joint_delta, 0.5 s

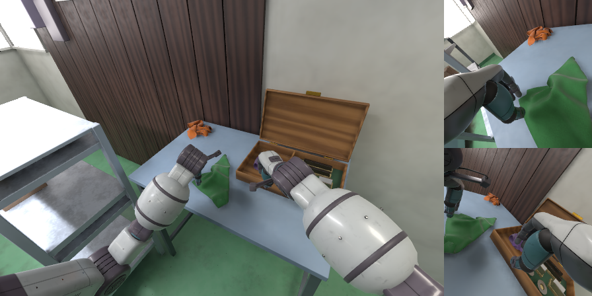R joints 91 41 -74 103 46 -46 35, 810 -23 989, 25 18 -95, 79 54 30, 34, tips 21 31 153, 30 85 154, 6 85 154. L joints 51 12 -14 103 -22 -113 69, 749 276 892, 9 -1 -100, -38 -93 -3, 28, tips 21 -34 153, 30 -82 155, 6 -83 155. Torso joints 474. Base. Camera 289 -205 1554, 65 45 -61, 52 -85 -8

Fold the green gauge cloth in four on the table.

R500500500500500501501501t500500500 L505497496479500495494501t500500500i500500500m500500500 B500500500
